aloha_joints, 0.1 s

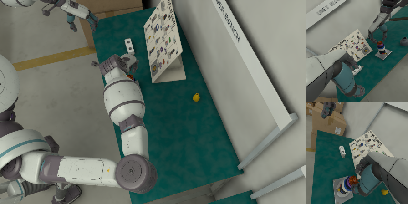R joints -30 130 78 122 77 -63 53, 690 -88 187, 0 0 -100, 91 41 0, 41, tips 21 27 153, 30 89 155, 6 88 155. L joints 151 66 -92 119 98 -68 19, 656 219 274, -1 0 -100, -80 60 0, 69, tips 22 -13 154, 30 -103 155, 6 -103 155. Torso joints 283. Base. Camera 330 -762 1340, 28 36 -89, 78 -63 -2
[2.633, 1.157, -1.601, 2.075, 1.714, -1.190, 0.326, 0.58, 0.022, -0.013, 0.154, 0.030, -0.103, 0.155, 0.006, -0.103, 0.155, -0.530, 2.266, 1.363, 2.125, 1.347, -1.100, 0.922, 0.34, 0.021, 0.027, 0.153, 0.030, 0.089, 0.155, 0.006, 0.088, 0.155, 0.283, 0.000, 0.000, 0.000]

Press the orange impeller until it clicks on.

[2.633, 1.157, -1.601, 2.075, 1.714, -1.190, 0.326, 0.58, 0.022, -0.013, 0.154, 0.030, -0.103, 0.155, 0.006, -0.103, 0.155, -0.530, 2.265, 1.363, 2.125, 1.347, -1.100, 0.922, 0.30, 0.021, 0.031, 0.153, 0.030, 0.084, 0.155, 0.006, 0.084, 0.155, 0.283, 0.000, 0.000, 0.000]
